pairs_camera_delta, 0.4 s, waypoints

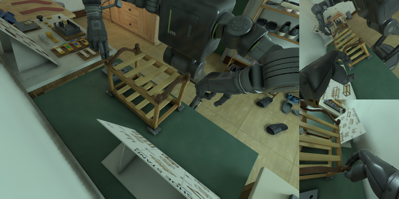R -197 -201 669, -7 66 75, 26 73 -63, 17, tips 15 30 124, 24 61 125, 6 63 125, -10 43 56, -22 42 51. L 199 -3 501, 0 61 79, 71 56 -43, 36, tips 15 -21 124, 24 -72 126, 7 -72 125, -10 -40 66, -21 -39 60. Base. Camera 635, 7 -66 -75

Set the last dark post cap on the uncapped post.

R: position x=+5 y=-1 z=+4 rotation rx=+0.6 ry=-0.8 rz=-1.3 grip=-15 thumb thumb_x=+0 thumb_y=+8 thumb_z=-2 index index_x=-1 index_y=-3 index_z=-1 middle middle_x=+0 middle_y=-4 middle_z=-2 ring ring_x=+0 ring_y=+0 ring_z=+0 little little_x=+0 little_y=-1 little_z=+0 | L: position x=+0 y=+0 z=+0 rotation rx=+0.0 ry=+0.0 rz=+0.0 grip=-1 thumb thumb_x=+0 thumb_y=+0 thumb_z=+0 middle middle_x=+0 middle_y=+0 middle_z=+0 ring ring_x=+0 ring_y=+0 ring_z=+0 little little_x=+0 little_y=+0 little_z=+0 | base forward=+0 left=+0 turn_left=+0.0
